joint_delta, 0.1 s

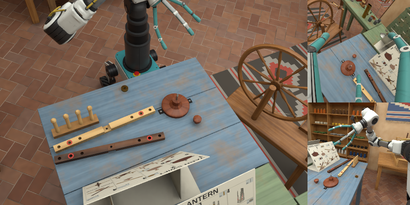R joints 88 50 -41 125 -109 90 -49, 549 -87 388, 73 34 -59, 42 -91 0, 175, tips 0 -96 200, 83 48 200, -83 48 200. Torso joints 274. Base. Camera 1230 -629 1187, -47 30 -83, 47 88 5

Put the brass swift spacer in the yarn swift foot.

R497503501503500499503500t500502500i499499500m501499500
